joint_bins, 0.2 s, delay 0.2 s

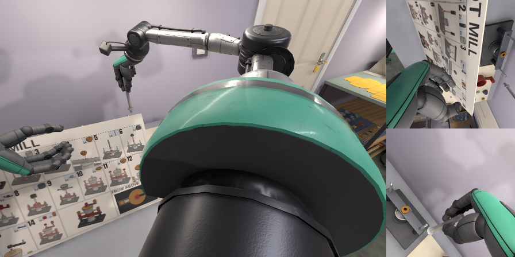R joints 44 102 -43 94 85 -53 25, 443 -590 272, 3 1 -100, 92 -40 2, 2, tips 15 37 124, 24 55 126, 6 53 125, -10 43 57, -21 41 52. L joints 82 -4 -75 66 103 -68 140, 419 -286 283, -27 -95 -17, 1 -18 98, 30, tips 15 -24 124, 21 -69 126, 4 -69 125, -12 -70 122, -28 -72 109. Torso joints 337. Base. Head -73 38. Camera 44 -83 566, 20 -76 -62, -96 -29 4

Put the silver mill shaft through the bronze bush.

129 101 131 117 112 125 121 0 128 129 128 128 128 128 128 127 128 128 128 128 128 128 128 128 128 128 129 128 128 128 79 128 128 128 128 128 128 128 128 128 128 128 128 128 128 128 128 128 128 128 128 128
